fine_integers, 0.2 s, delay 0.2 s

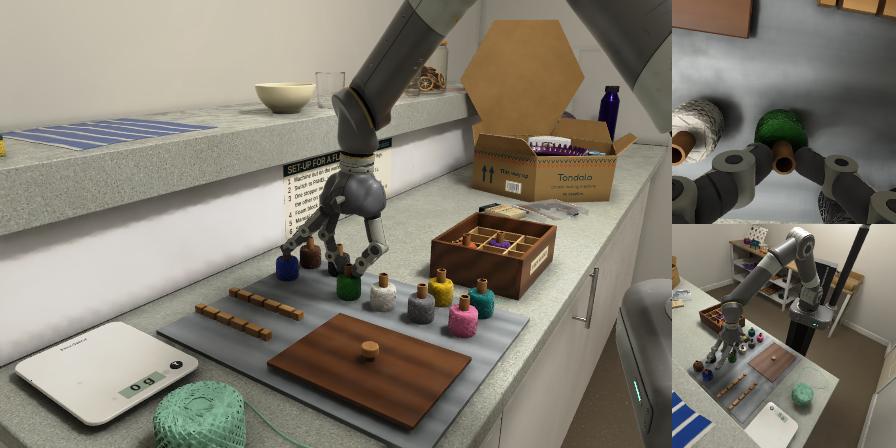R 570 -264 76, 8 -2 -100, 98 -18 8, 13, tips 0 -19 176, 30 119 162, 0 17 178, -30 122 159. Base. Camera 285 567 442, 33 -89 -31, -94 -35 -1
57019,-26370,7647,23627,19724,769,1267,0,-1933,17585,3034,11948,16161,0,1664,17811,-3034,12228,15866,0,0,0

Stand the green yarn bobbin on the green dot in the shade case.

56930,-26497,13376,23624,19723,769,0,0,-1532,17493,3034,11462,16562,0,1097,17635,-3034,10984,16795,-1,0,-5
